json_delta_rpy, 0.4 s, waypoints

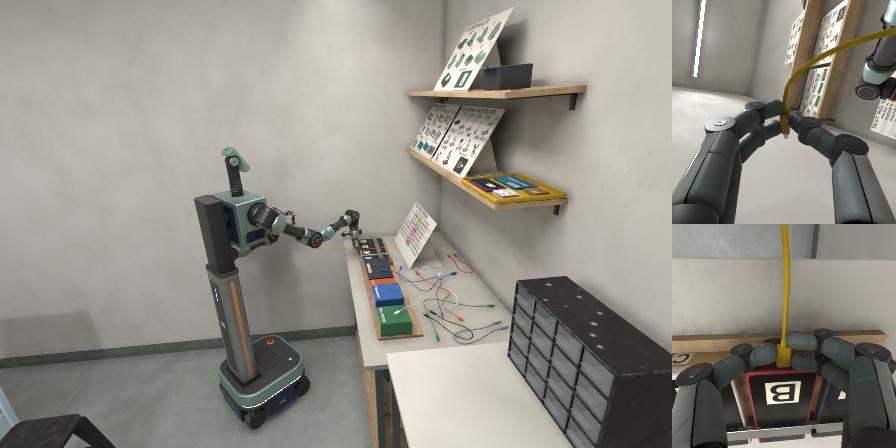R 668 -239 858, 11 2 -99, 58 81 8, 8, tips 0 -14 129, 12 10 129, -12 13 131. L 420 75 1094, 34 -65 68, 40 -56 -73, 3, tips 0 12 145, 12 -8 146, -12 -8 146. Base. Camera -717 -1699 1800, 60 72 -35, 74 -66 -8

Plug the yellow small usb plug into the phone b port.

{"right": {"position": {"x": -4.7, "y": 1.2, "z": 33.3}, "rotation": {"roll": -0.1, "pitch": -0.1, "yaw": 0.0}, "grip": 0.18, "thumb": {"thumb_x": 0.0, "thumb_y": -6.6, "thumb_z": 1.5}, "index": {"index_x": 0.0, "index_y": 8.4, "index_z": 0.9}, "middle": {"middle_x": 0.0, "middle_y": 5.8, "middle_z": 0.0}}, "left": {"position": {"x": -3.6, "y": 12.3, "z": -1.1}, "rotation": {"roll": -0.5, "pitch": -0.7, "yaw": 1.0}, "grip": 0.00, "thumb": {"thumb_x": 0.0, "thumb_y": -13.1, "thumb_z": -6.0}, "index": {"index_x": 0.0, "index_y": 11.1, "index_z": -5.0}, "middle": {"middle_x": 0.0, "middle_y": 10.4, "middle_z": -4.9}}, "base": {"forward": 0.1, "left": -0.1, "turn_left": 0.0}}
